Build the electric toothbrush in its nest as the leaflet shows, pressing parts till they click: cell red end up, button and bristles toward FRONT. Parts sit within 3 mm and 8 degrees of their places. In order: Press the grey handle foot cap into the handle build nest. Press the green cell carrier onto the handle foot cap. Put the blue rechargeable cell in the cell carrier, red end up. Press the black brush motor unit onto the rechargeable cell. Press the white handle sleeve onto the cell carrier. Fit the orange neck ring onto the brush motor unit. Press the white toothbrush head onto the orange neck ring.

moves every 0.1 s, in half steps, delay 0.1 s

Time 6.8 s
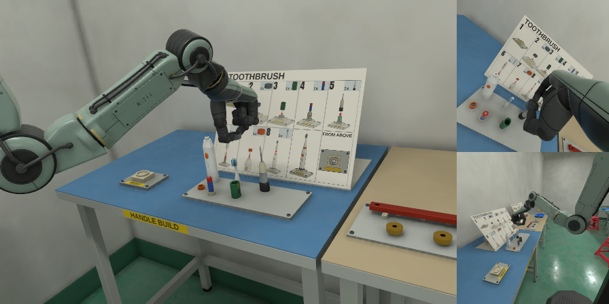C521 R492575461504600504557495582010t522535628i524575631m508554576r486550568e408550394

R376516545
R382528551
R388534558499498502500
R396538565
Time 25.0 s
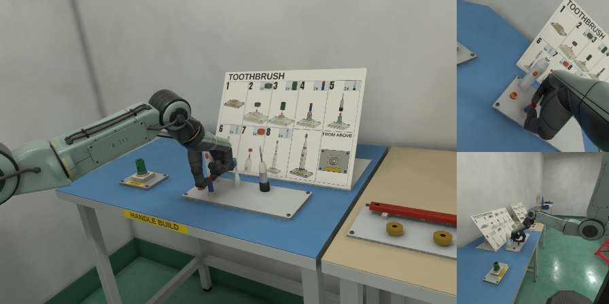C521 R475605466500600501552500585004t522538629i524569631m508553589r487548579e393552388

Rt500501499i500498499
R500498500t501503498i501496497m500500497r500500497
R500488500t501505498i501495497m500499496r500500496
R500472500
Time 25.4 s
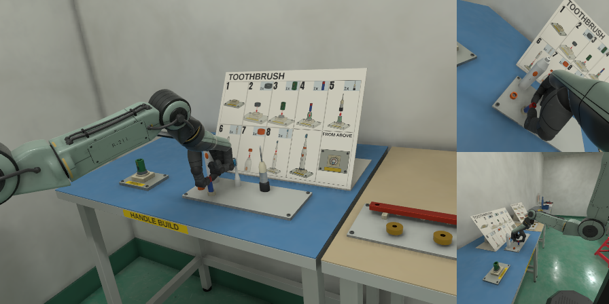C521 R475604466500600501552500585002t522538628i525567630m508553588r487548578e393552388

R499448502t500506498i501494498m500500496r500500497
R497424503m500500496r500500497
R492402505m500500496r500500497
R486390510t501506498m500500496r500501497
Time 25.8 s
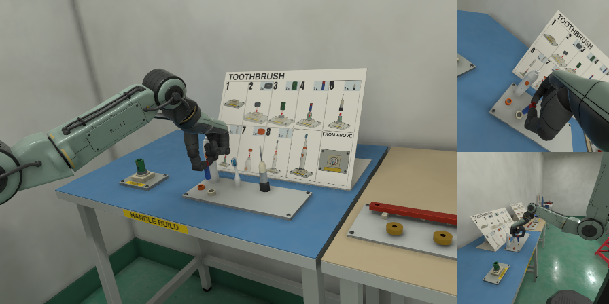C521 R475591466501600501552499585001t522539628i525567631m508552583r487548573e394552388

R473394520m500500496r500501497
R459410529
R441448542m500501497r500501497
R427486551
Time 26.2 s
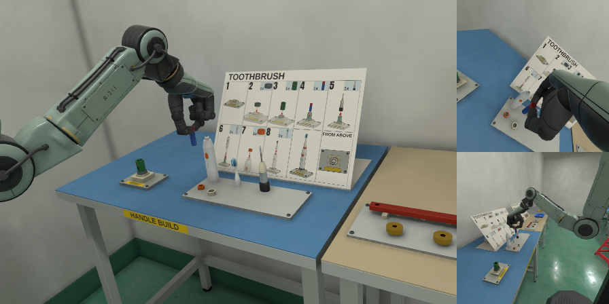C521 R468570471501600501552499585001t522539628i525567631m508552578r487549570e397551392

R413514561
R405528564m500501499r500502499
R404536566
R406536567
